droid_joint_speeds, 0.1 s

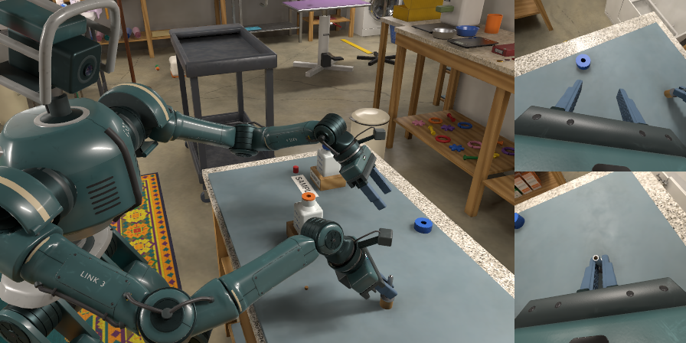R joints 67 7 -64 64 -143 61 33, 680 13 59, 64 24 -73, 35 -94 0, 9. L joints 57 36 -39 85 -135 74 19, 661 255 123, 66 -11 -74, -17 -98 0, 64. Torso joints 319. Base. Camera 601 -647 703, -23 83 -50, 97 25 -3

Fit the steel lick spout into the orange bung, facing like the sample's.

[0.00, 0.00, 0.00, 0.00, 0.00, 0.00, 0.00, 1.00, 0.23, -0.42, -0.14, -1.02, -0.40, -0.39, 0.12, 0.42, 0.000, 0.000, 0.000, 0.00]
